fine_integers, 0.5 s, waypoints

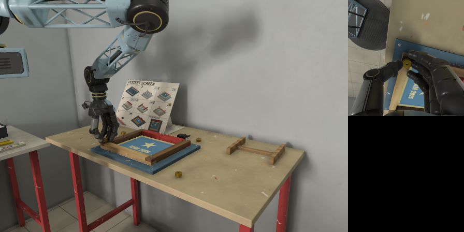R 430 148 69, 2 1 -100, 84 54 2, 19, tips 0 -20 175, 30 13 176, 0 23 179, -30 13 176. Camera 168 -948 433, 48 84 -25, 86 -50 -2
42975,14815,6868,15027,27449,332,1948,0,-1953,17533,3034,1343,17640,0,2325,17901,-3034,1347,17647

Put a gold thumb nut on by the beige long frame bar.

42944,15024,6843,25363,18024,224,486,0,-1567,17451,3034,1607,17737,0,1268,17594,-3034,1551,17735
